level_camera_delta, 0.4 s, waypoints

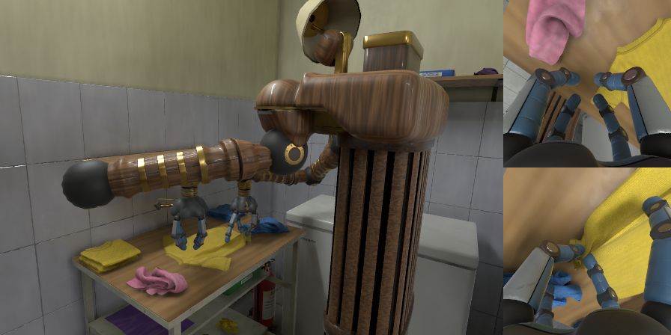R -24 545 1325, 0 100 0, -80 1 59, 1, tips 0 -19 179, 116 0 176, 0 2 178, -116 0 177. L -213 464 1015, 1 100 0, -81 1 59, 40, tips 0 30 178, 30 0 179, 0 -30 179, -29 0 179. Base. Camera 592, 0 17 98, 100 -3 0

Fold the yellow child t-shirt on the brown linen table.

R500495501500500500499t500524484i500500500m500467474r499500499 L500500500500500500501i500500500m500500501r500500500 B500500500
